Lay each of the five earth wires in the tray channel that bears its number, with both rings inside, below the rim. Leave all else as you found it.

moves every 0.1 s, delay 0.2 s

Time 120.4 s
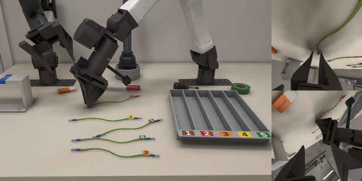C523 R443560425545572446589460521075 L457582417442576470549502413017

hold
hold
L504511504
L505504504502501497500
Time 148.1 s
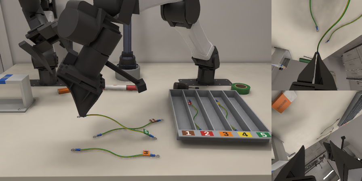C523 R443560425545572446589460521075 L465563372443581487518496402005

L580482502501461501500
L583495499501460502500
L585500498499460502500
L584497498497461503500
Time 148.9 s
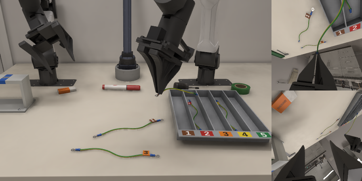C523 R443560425545572446589460521075 L516554377465583456577499437005

L584498503497468502500
L584499504497469501500
L583500505497470501500
L581500505497471501500
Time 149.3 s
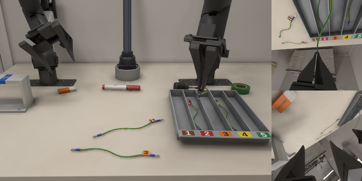C523 R443560425545572446589460521075 L541554378480581446593499464005

L574500506497474501500
L563500506498478501500
L548499505498483500500
L534498504498488500500
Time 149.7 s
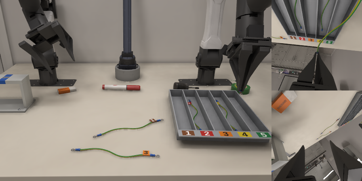C523 R443560425545572446589460521075 L563554379493581442599500488005

L520498503498492500500
hold
hold
hold
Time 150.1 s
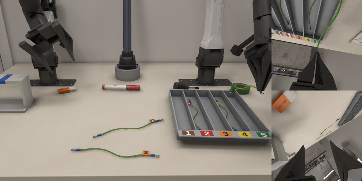C523 R443560425545572446589460521075 L573554380500581441600500500005

hold
hold
hold
hold
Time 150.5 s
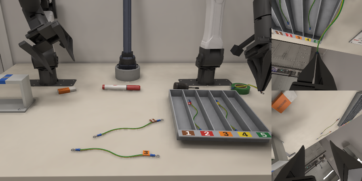C523 R443560425545572446589460521075 L573554380501581441600500501005

hold
hold
hold
L503500496496497499500
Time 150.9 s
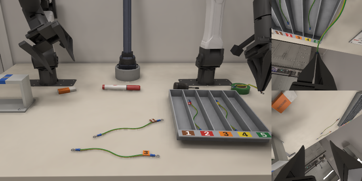C523 R443560425545572446589460521075 L573554380501581441600500501005

L503503492494495499500
L502512490493495499500
L501521489493495499500
L501530487
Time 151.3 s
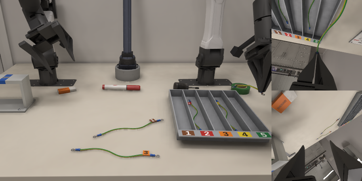C523 R443560425545572446589460521075 L574556379502580440600500502005

L500536486
L500540483494498499500
L501545483
L500548491498499500500
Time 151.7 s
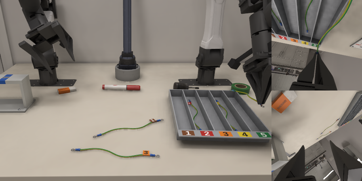C523 R443560425545572446589460521075 L574565378504578437600499505005

L500545497500499500500
L499536501501499500500
L499526502502499500500
L499515501
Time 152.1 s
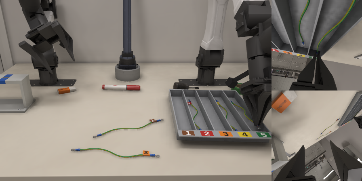C523 R443560425545572446589460521075 L574579378504579439600499505005

hold
hold
hold
hold
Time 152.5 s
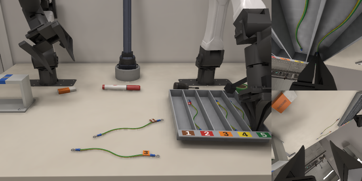C523 R443560425545572446589460521075 L574581378504579439600499505005

hold
L499507502501499500510
L499507502501499500507
hold
hold
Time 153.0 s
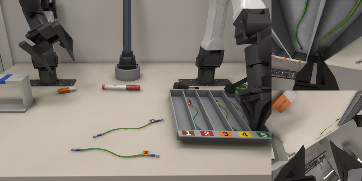C523 R443560425545572446589460521075 L574581377504579439600499505012

L499506502
L499500502
L499491502
L497475501500500500500
L493459500499502501500
L479445496496507501500
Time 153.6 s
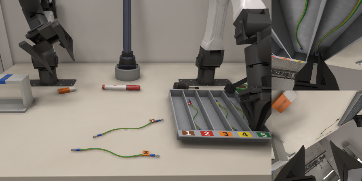C523 R443560425545572446589460521075 L573581378503580440600499505012

L461439494495513501510
L439450498496521501500
L423466503500527500500
L413482507502530500500
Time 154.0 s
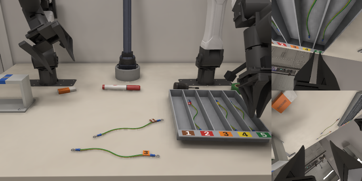C523 R443560425545572446589460521075 L565565375498576435600500496022

L410491507502531499500
L408497504502531499500
L408503502502530499500
L408508502502530499500
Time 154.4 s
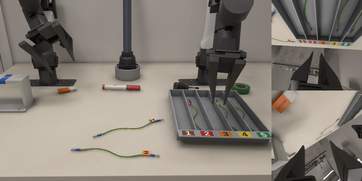C523 R443560425545572446589460521075 L538560376479576438594499467022

L409509504502530499500
L408507504502531499500
L407506503501531499500
L406508501500532499500
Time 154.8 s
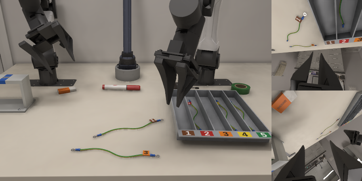C523 R443560425545572446589460521075 L514563377465577447583499444022

L407513500499531499500
L416521499499529500500
L430529499499526500500
L452532499499519500500
